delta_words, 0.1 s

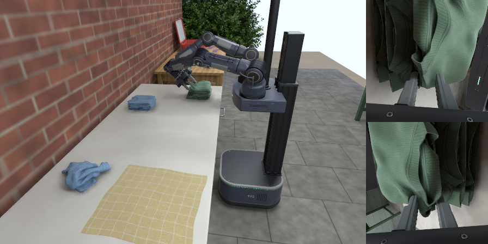R 68 581 1784, 70 70 -12, -69 71 12, 27. L 48 580 1658, 70 70 -12, 69 -71 -12, 26. Base. Camera 1457, -1 46 89, 100 3 0

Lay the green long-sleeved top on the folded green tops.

R left 4 up 2 tipleft 1 L left 4 tipleft 1 open 1 B500500500
